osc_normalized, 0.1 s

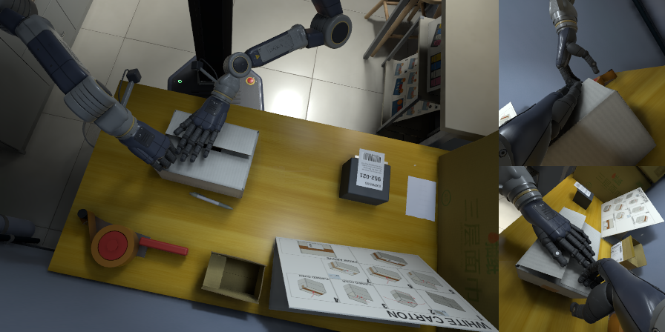R 529 -141 882, -7 -14 -99, 45 88 -15, 39, tips 15 19 125, 21 73 125, 4 74 125, -13 76 122, -27 77 109. L 483 -42 821, 45 -27 -85, -74 42 -52, 29, tips 56 -105 72, 26 -144 96, 5 -154 102, -17 -145 97, -41 -124 82. Base. Camera 810 31 1645, -29 8 -95, 5 100 7

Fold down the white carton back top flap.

[0.000, 0.000, 0.000, 0.000, 0.000, 0.000, 0.15, 0.000, 0.000, 0.000, 0.000, 0.000, 0.000, 0.000, 0.000, 0.000, 0.000, 0.000, 0.000, 0.000, 0.000, 0.000, -0.006, 0.003, -0.044, 0.019, 0.035, 0.001, 0.37, 0.000, 0.001, 0.006, 0.000, 0.000, 0.000, 0.000, 0.000, 0.000, 0.000, 0.000, 0.000, 0.000, 0.003, 0.006, 0.000, 0.000, 0.000]
